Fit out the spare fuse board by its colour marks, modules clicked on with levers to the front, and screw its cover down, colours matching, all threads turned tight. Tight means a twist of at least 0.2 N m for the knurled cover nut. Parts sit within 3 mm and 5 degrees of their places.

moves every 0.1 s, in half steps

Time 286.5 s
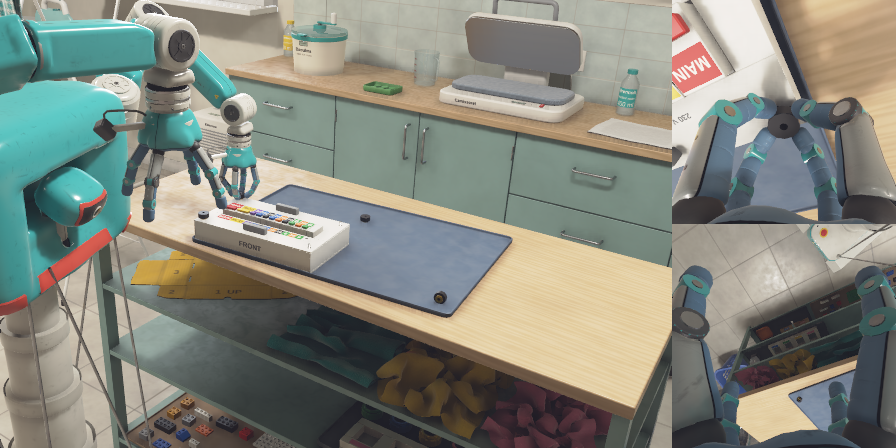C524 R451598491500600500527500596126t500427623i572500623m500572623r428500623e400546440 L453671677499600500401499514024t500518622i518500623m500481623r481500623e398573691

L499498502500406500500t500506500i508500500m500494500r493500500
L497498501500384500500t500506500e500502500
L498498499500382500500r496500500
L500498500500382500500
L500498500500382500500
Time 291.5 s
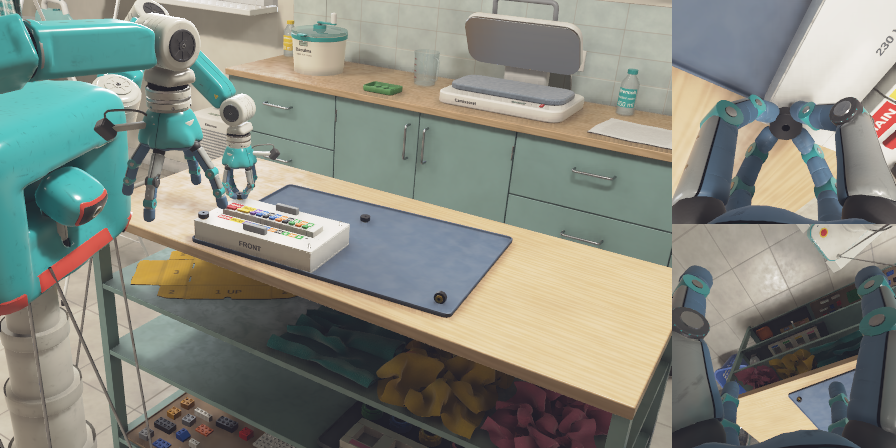C524 R452598491500600500527500596126t500427623i572500623m500572623r428500623e400546440 L453672677501600499559499420018t500516621i515500621m500484621r482500622e398572691

L496496495500610500500m499533474e499504502
L495496497500610500500m498533474
L495496497500610500500m498533473r537500469
L494496499502610501500m498533474
L494496499502610501500m498533473e497504501
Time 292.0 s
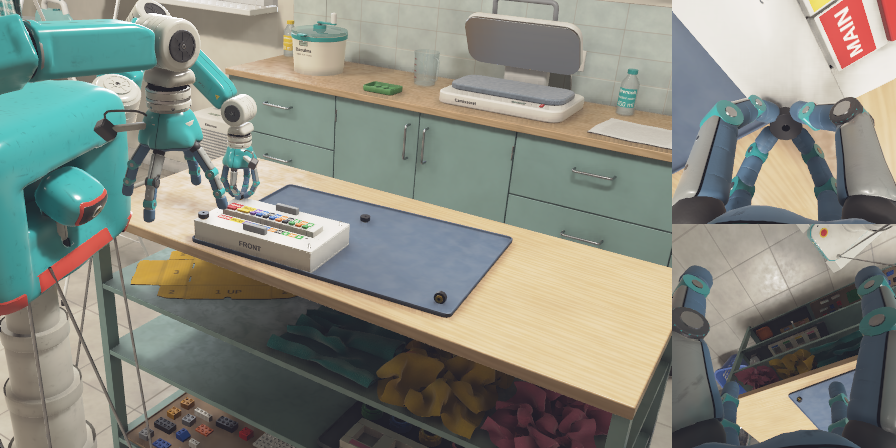C524 R452598491500600500527500596126t500427623i572500623m500572623r428500623e400545440 L453672677500600499460499408018t500516621i514500621m500484621r482500622e398572691

L494496499500610500500m498533474
L495496502499612502500i469500475m498533473
L495496502500610500500t500482489i475500483m498527482r531500479
L495496502500610500500t500493497i490500495m499510495r512500495e495502502
L496496503500602500500t500501500i501500500m500499500r499500500
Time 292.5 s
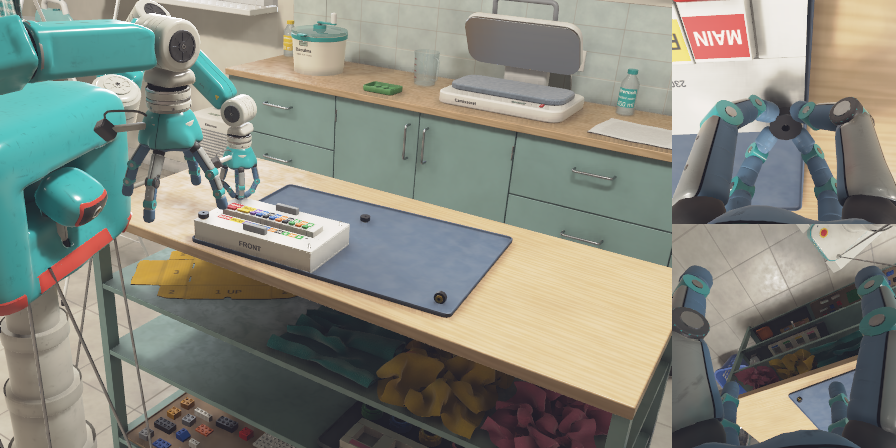C524 R452598491500600500527500596126t500427623i572500623m500572623r428500623e400546440 L453672676499600500401499488019t500516621i515500621m500484622r481500622e398573691

L496496503500566500500t500502500i502500500m500499500r498500500
L499496502500516500500t500503500i502500500m500498500r497500500
L499498502500454500500t500503500i503500500m500498500r497500500
L499498502500406500500t500503500
L498498499500386500500t500501500i502500499m500498499e497502501
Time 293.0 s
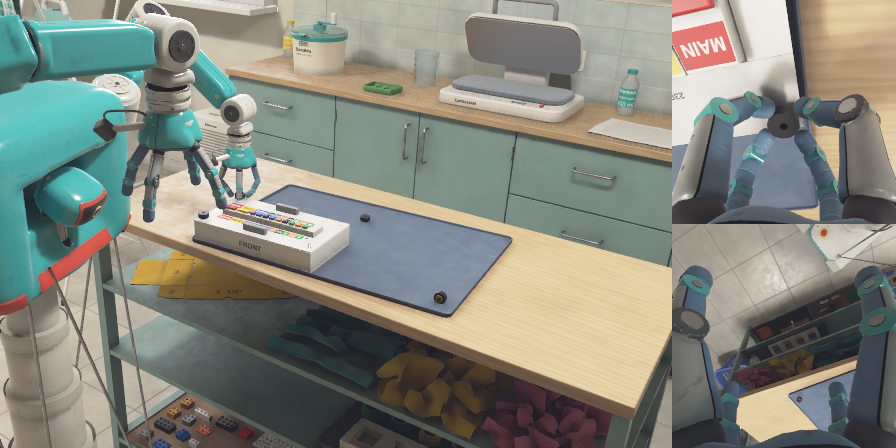C524 R451598491500600500527500596126t500427623i572500623m500572623r428500623e400546440 L453671677499600500402499481027t500521622i519500622m500480622r478500622e398572691

L498498499500382500500t500501500i503500500m500497500r499500500
L498498499499382502500t500503501i504500501m500496501r498500501
L500498500499382502500i505500501m500496501
L500498500500382500500t500503501i504500501m500497501e497502501
L497498501500382500500t500502501r498500500
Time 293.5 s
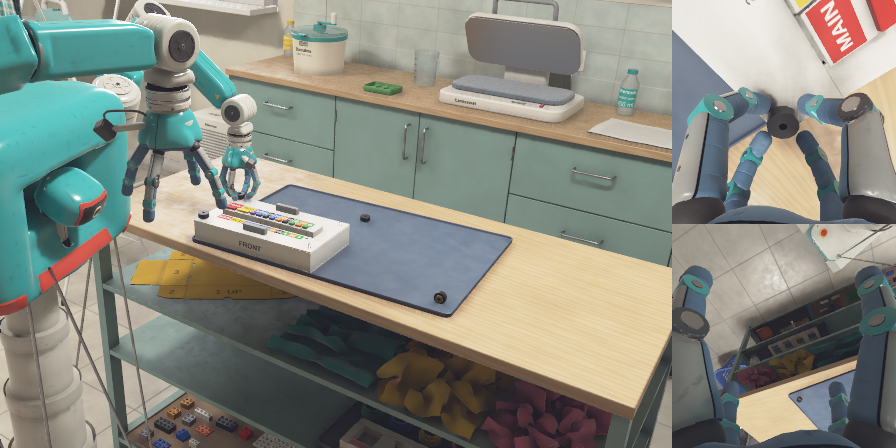C524 R451598491500600500527500596126t500427623i572500623m500572623r428500623e400546440 L453671677499600499474499403035t500524622i524500622m500476623r476500623e398572691

L497496501500380500500
L498496499500380500500i501500501
L500498500500382500500t500501500e497500501
L500498500500382500500
L499498502500382500500m500499500
